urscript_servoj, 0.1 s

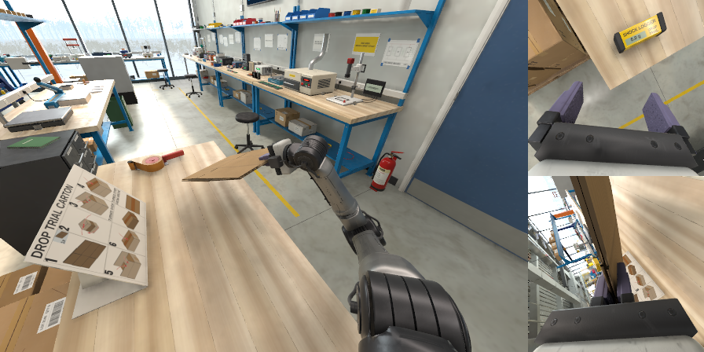R joints -13 52 60 129 -128 85 108, 351 -606 314, 82 -34 -45, -42 18 -89, 8. L joints 102 55 -93 118 -72 69 -20, 461 174 250, 6 -42 -91, -99 -14 0, 94. Torso joints 280. Base. Head -72 36. Camera 187 -83 645, 25 -77 -59, -95 -31 0
servoj([-0.2206, 0.9159, 1.0459, 2.2528, -2.2387, 1.4890, 1.8891]) # right
rq_move(233) # right
servoj([1.7847, 0.9567, -1.6304, 2.0588, -1.2641, 1.2014, -0.3556]) # left
rq_move(1) # left
set_torso([0.280])
set_base([0.000, 0.000, 0.0000])
set_head([-1.2550, 0.6281])

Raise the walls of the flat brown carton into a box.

servoj([-0.2251, 0.9098, 1.0617, 2.2550, -2.2412, 1.4908, 1.8760]) # right
rq_move(252) # right
set_base([0.002, 0.001, 0.0042])
